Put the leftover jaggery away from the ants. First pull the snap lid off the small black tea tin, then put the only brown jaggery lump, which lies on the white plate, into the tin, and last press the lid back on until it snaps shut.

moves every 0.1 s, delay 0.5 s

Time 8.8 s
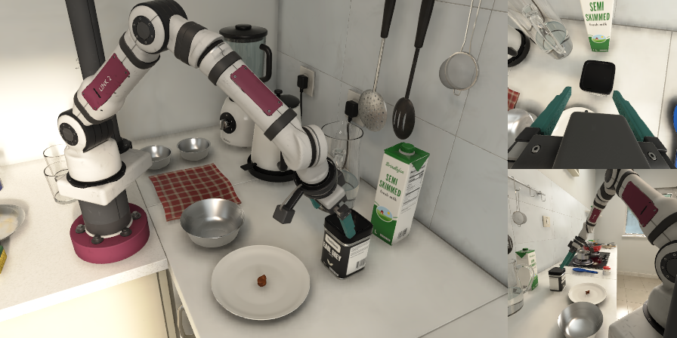C531 R537619404530586541558518421080

R510504505485504507500
R509505504487504505500
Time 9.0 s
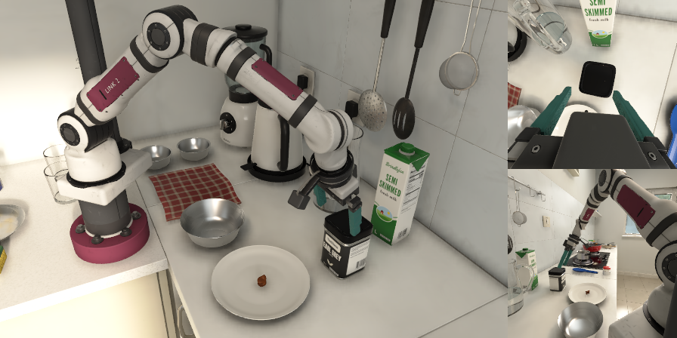C531 R540619406520592535558517421080

R505506503490503504500
R502505502494502503500
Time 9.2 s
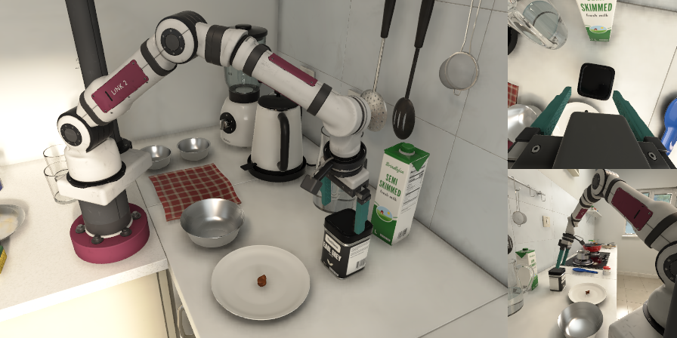C531 R542619407512596524557513419080

R501503500
hold
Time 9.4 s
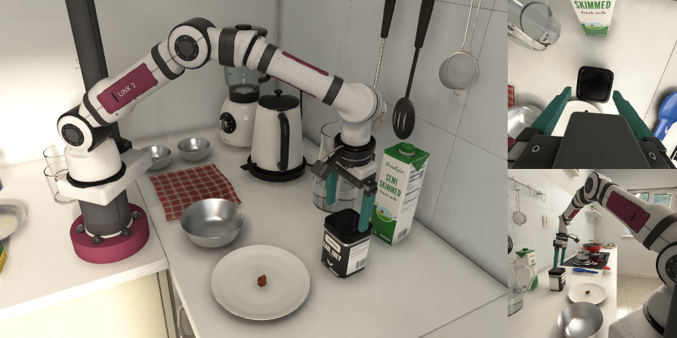C531 R544620408505599513554508416080

R500501500500500500500
hold
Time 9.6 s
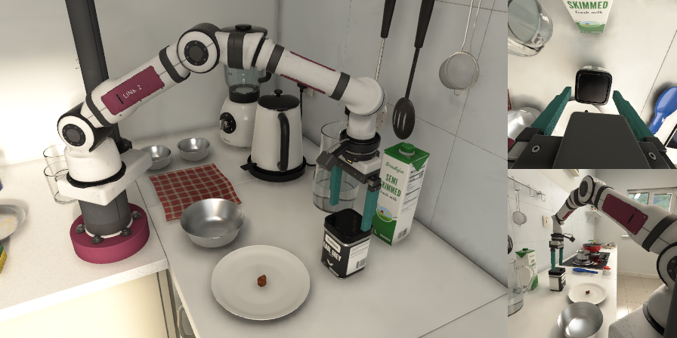C531 R546621409502600504551502414080

hold
hold
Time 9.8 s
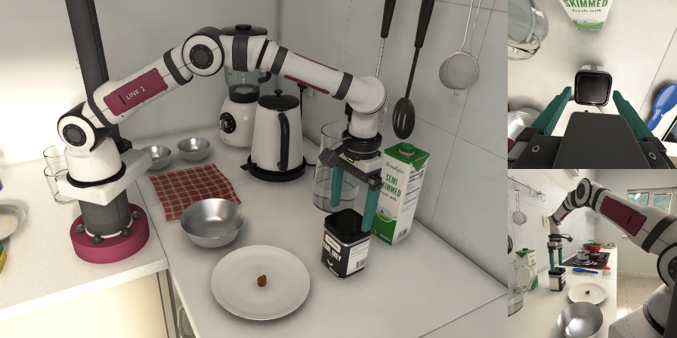C531 R546622409500600500550500413080

R499502500497500499500
R498505500495500497500
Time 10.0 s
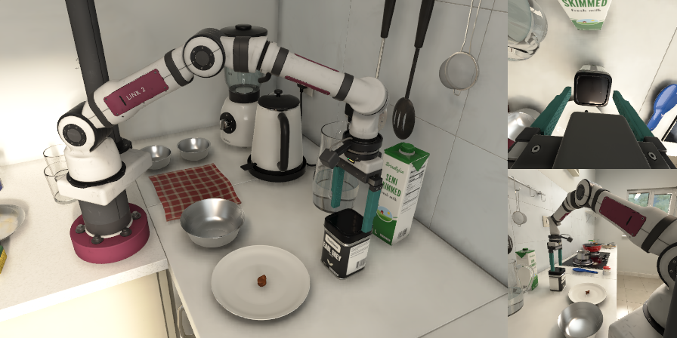C531 R546622409500600500550500413080

R498505500
R499504500
R501502499
R502501498
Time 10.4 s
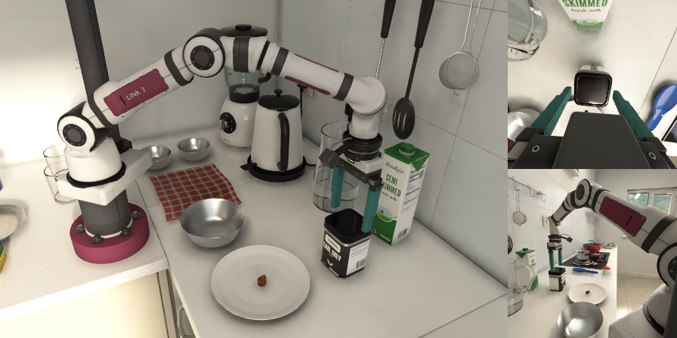C531 R546622409500600500550500413080

R501501498502500501500
R500502499504500502500
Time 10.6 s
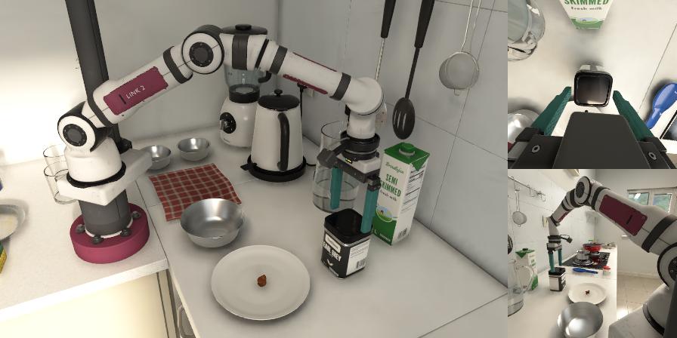C531 R546623409502600497550496413080

R500502500504500502500
hold
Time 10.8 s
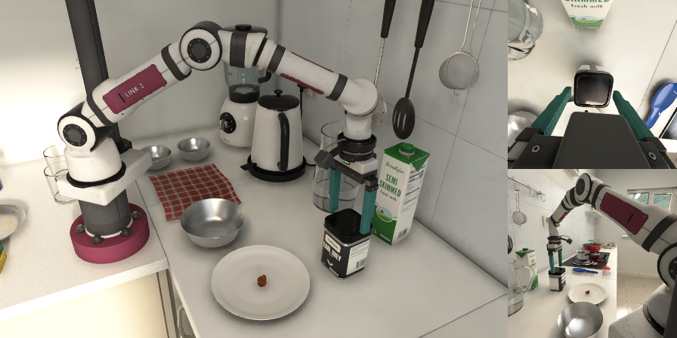C531 R545624409503600496550495413080

R499501501
hold
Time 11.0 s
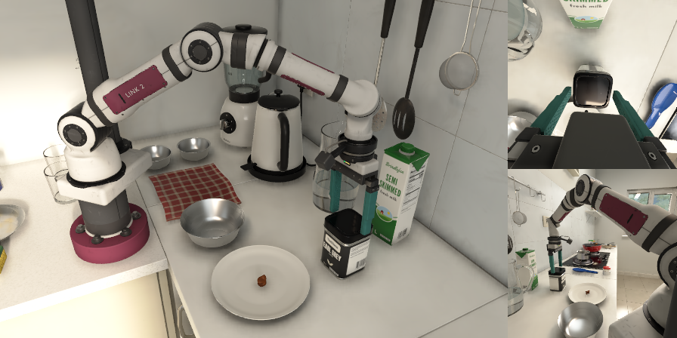C531 R546624409503600496550495413080

R500500500500500500488
hold
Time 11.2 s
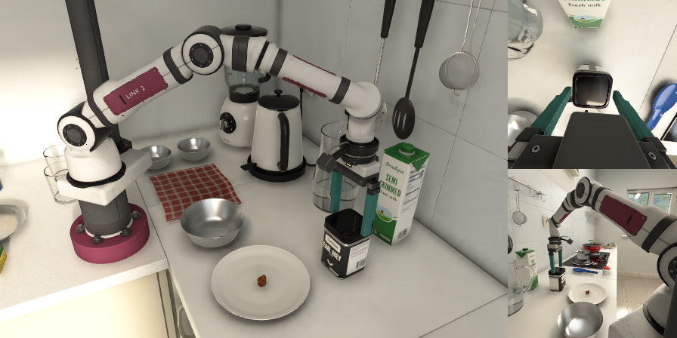C531 R546625408501600498550498413080

R500500500
hold
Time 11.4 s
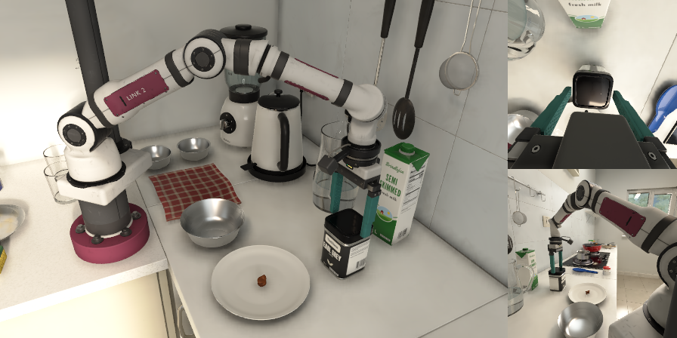C531 R546625409500600500550500413080

hold
hold
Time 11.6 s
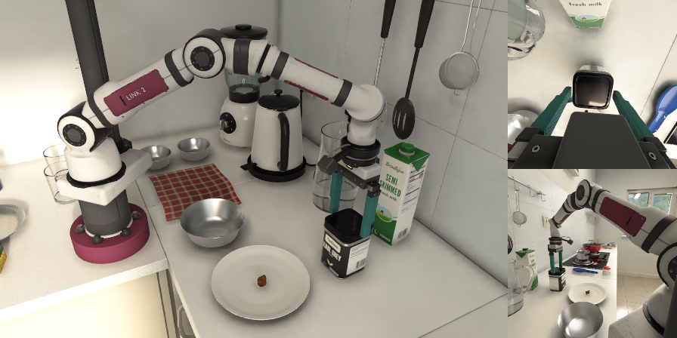C531 R546625409500600500550500413080

R500497500
R500493500
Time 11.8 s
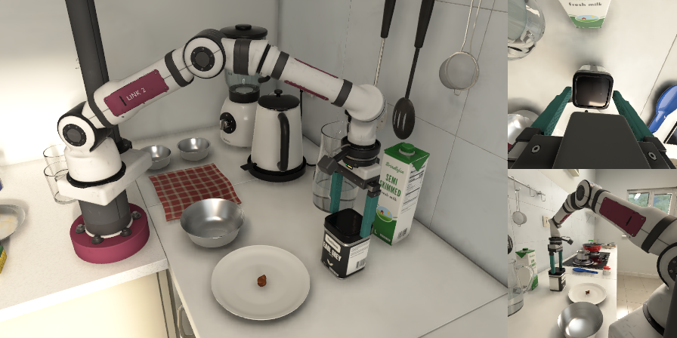C531 R546625409500600500550500413078

R500488500
R500485500
R500486500
R500490500
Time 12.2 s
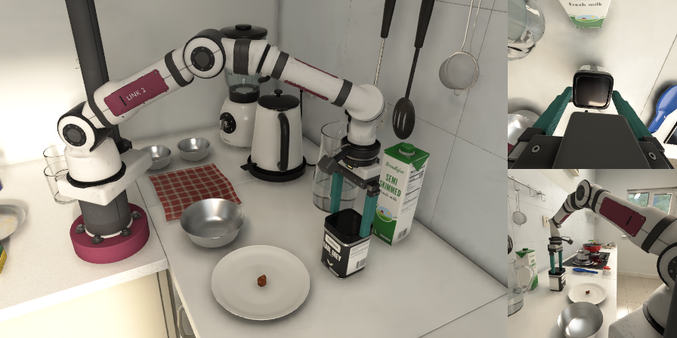C531 R546625409500600500550500413077

R500495500
hold
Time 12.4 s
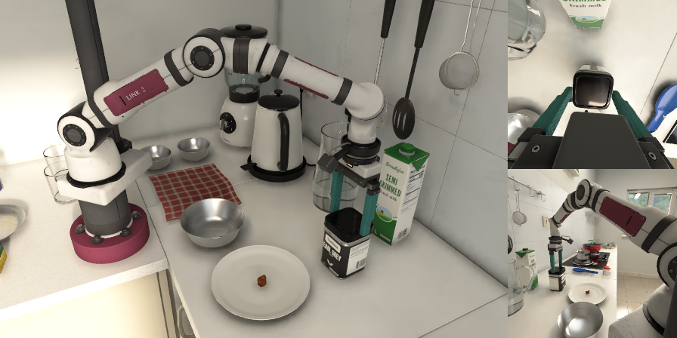C531 R546624409500600500550500413077

hold
hold
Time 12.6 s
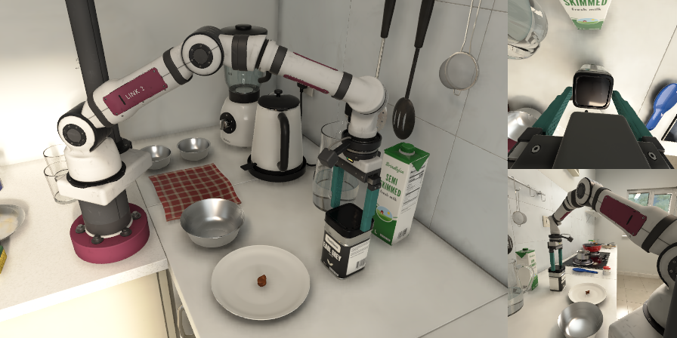C531 R546621409500600500550500413077

R499500495
R496500487
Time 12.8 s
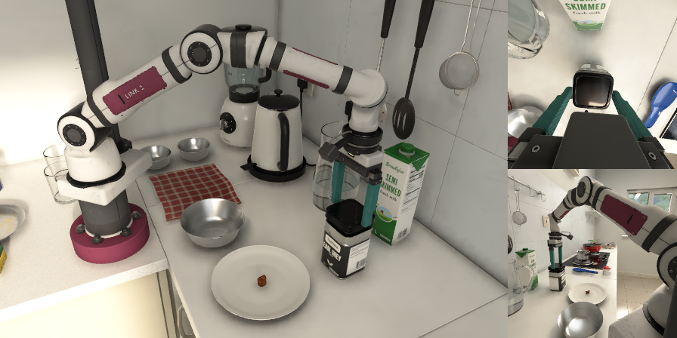C531 R546619409500600500550500413077

R492500475
R489500464
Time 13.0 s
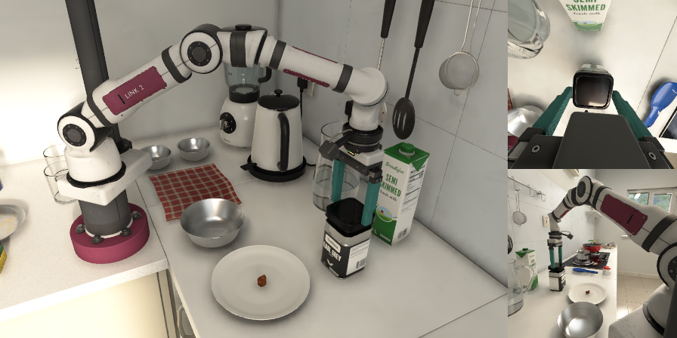C531 R546618409500600500550500413077

R487500454
R486501450
R486508453
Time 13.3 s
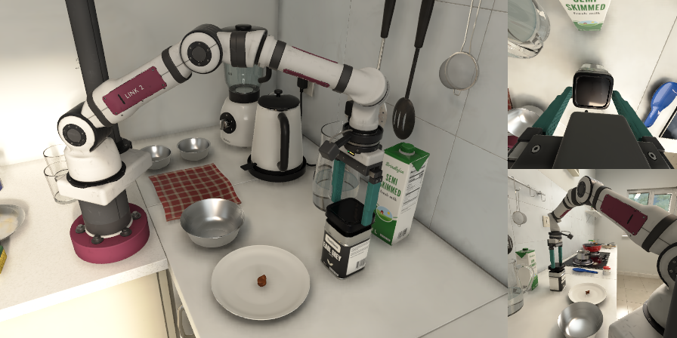C531 R545618408500600500550500413077

R488517459
R490531467
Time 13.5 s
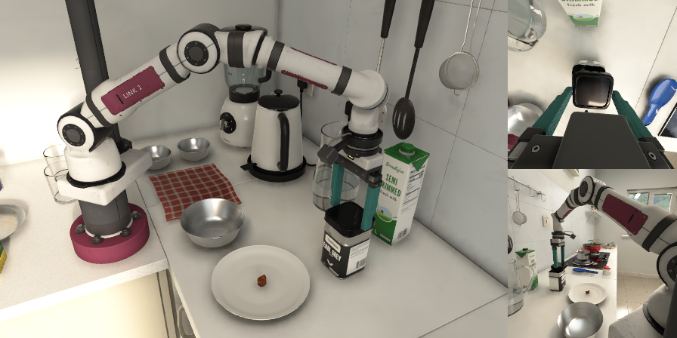C531 R544618403501600501550500413077

R492541473
R494548479
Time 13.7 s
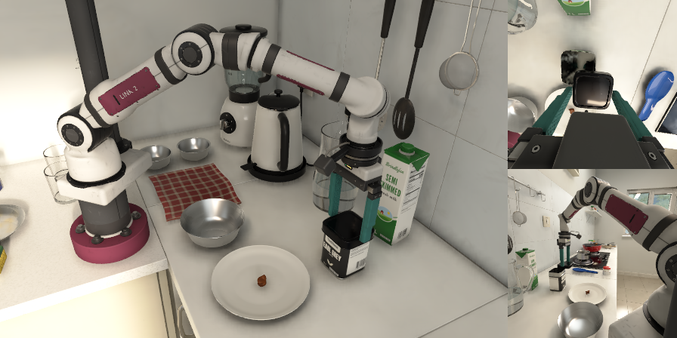C531 R541618394501600501550501413077

R496549484
R498542491
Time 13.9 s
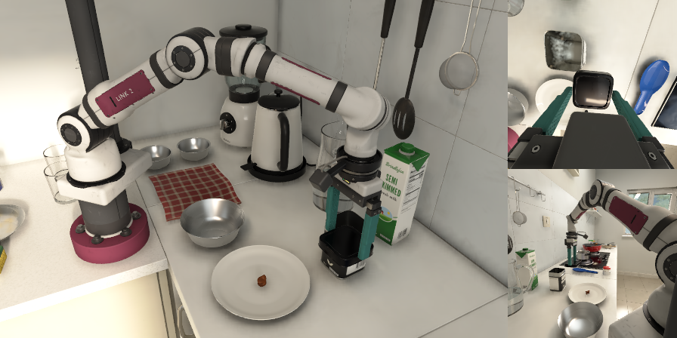C531 R538619384501600501550501413077

R499532496
R500520499
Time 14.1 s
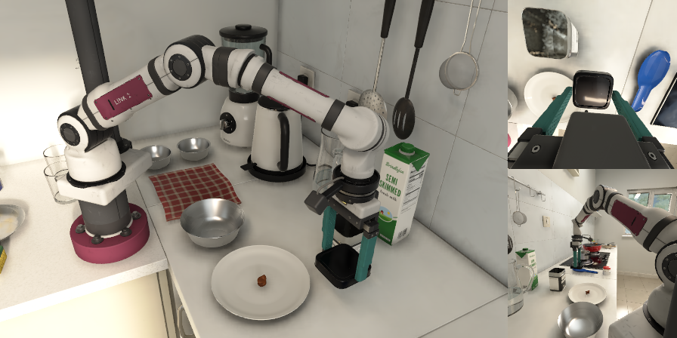C531 R536625377500600501550501413077

R500511500499500500510
R500505501
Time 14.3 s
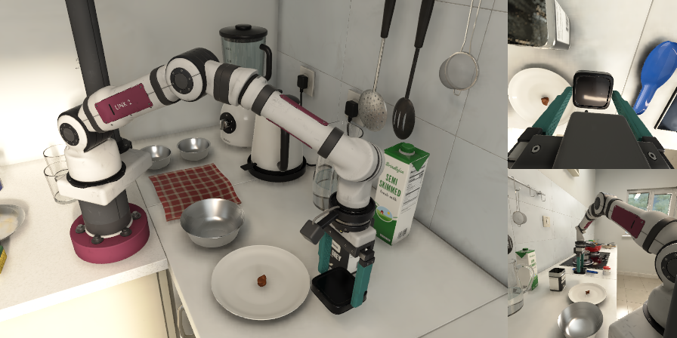C531 R535635372500600501550501413077

hold
hold
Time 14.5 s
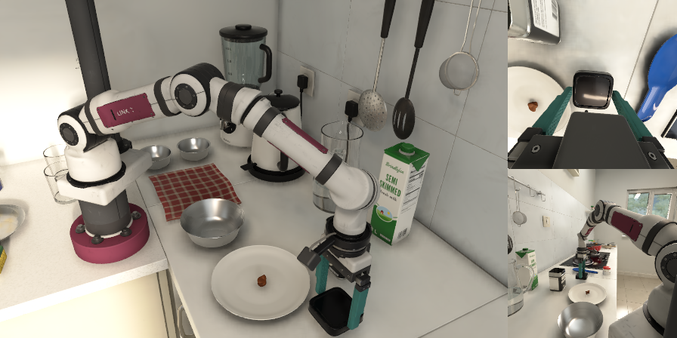C531 R534644370500600501550501413077

hold
hold
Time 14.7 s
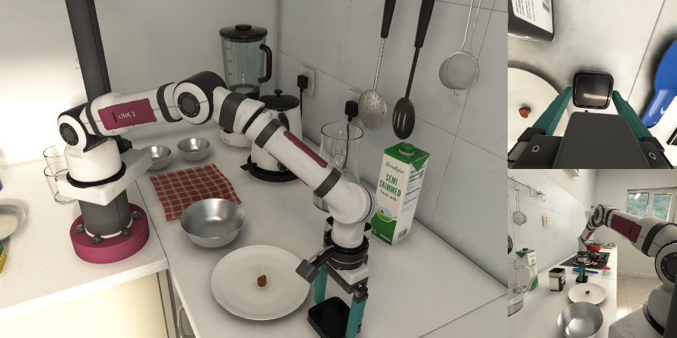C531 R534649370500600500550500413077

hold
R500494500
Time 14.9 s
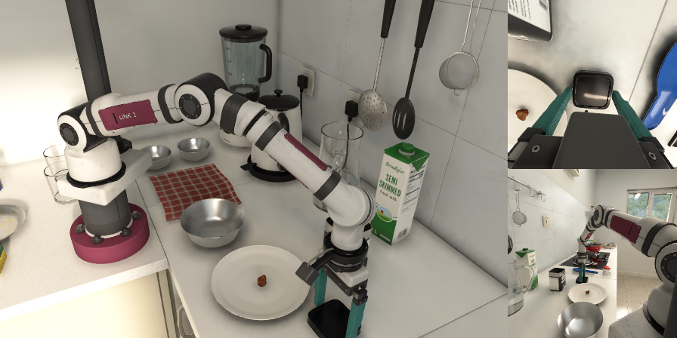C531 R534650370500600500550500413079

R500487500
R499476501
R496468503500500500466
R490472507500496500500
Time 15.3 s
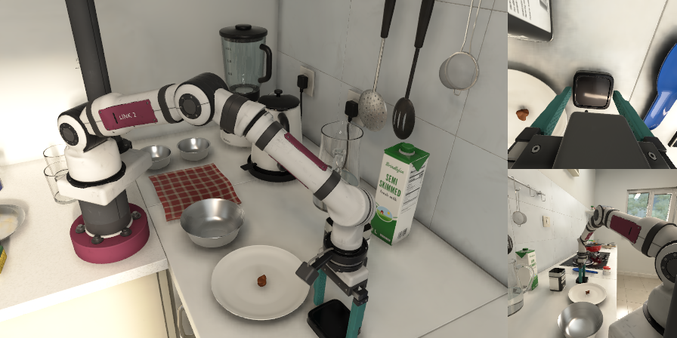C531 R534650370500600500550500413080

R484481511500491500500
R479491515501486501500
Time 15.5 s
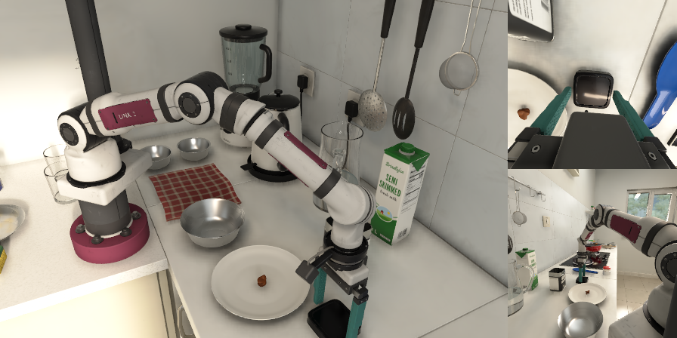C531 R534648370500600500550500413080

R476498518501483501500
R475501519500480501500
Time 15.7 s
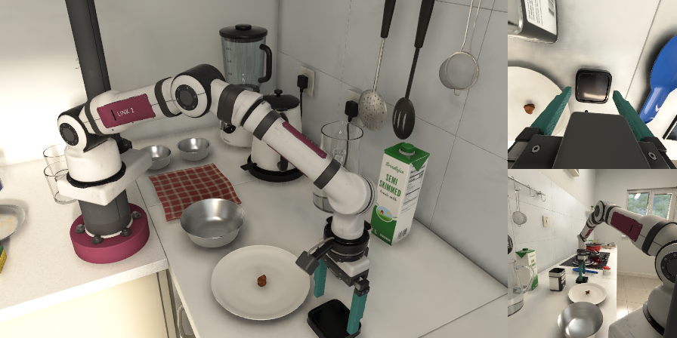C531 R534643370500600500550499413080

R476502517500480500500
R476503517500480501500
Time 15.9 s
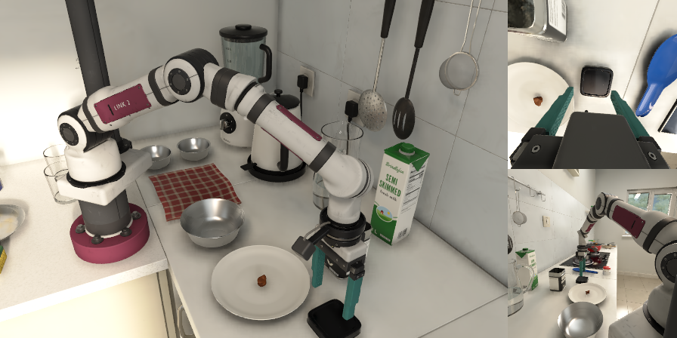C531 R531638372501600499553499415065

R477503517500480501500
R476502517501480501500
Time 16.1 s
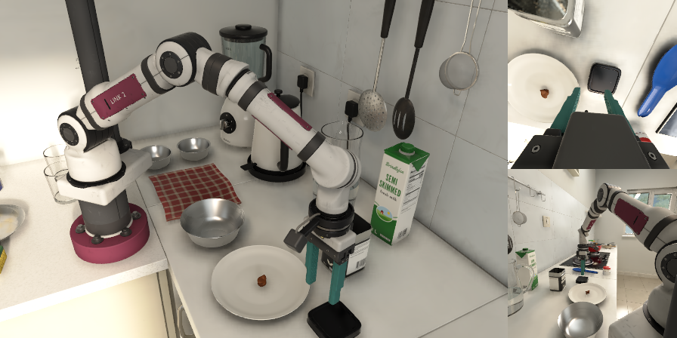C531 R527636375500600500562500422046

R476502517501481501500
R476503517500482501500
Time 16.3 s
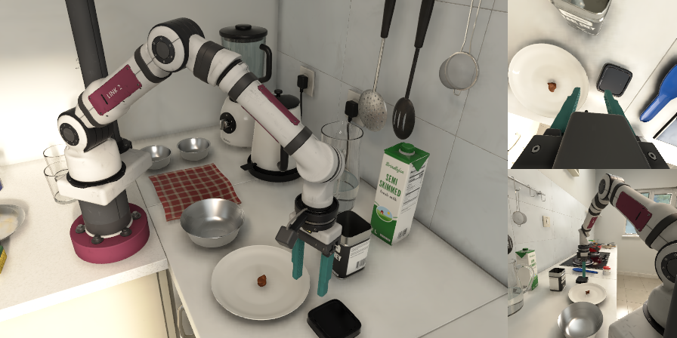C531 R522636379501600499573499431046

R477503517500484501500
R481502514501489500500
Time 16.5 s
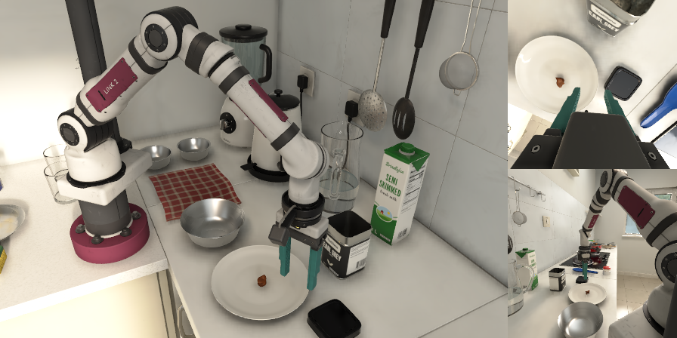C531 R517637382501600499582499442046

R487501510501494500500
R493500505500497501500
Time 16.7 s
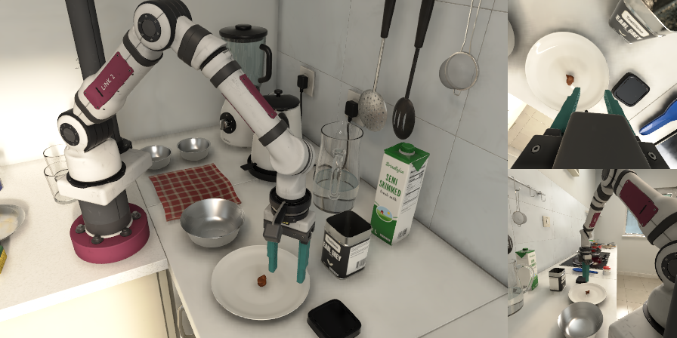C531 R512638386501600500589499455046

R497500502
hold
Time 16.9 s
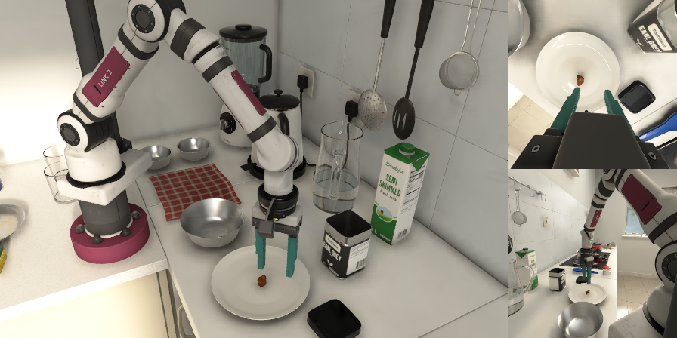C531 R507638390500600499594499466046

hold
hold
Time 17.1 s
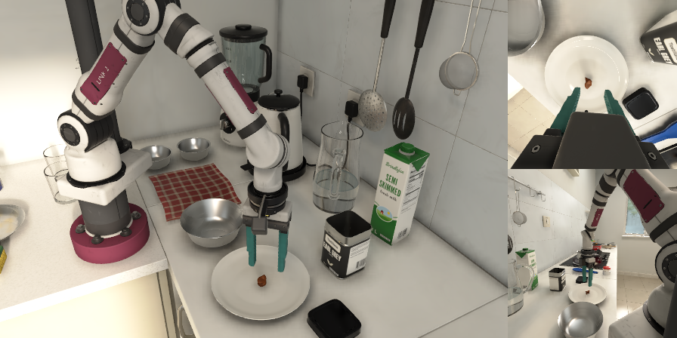C531 R503639392501600500596499473046

R500504500500501500497
R500508500500503500496
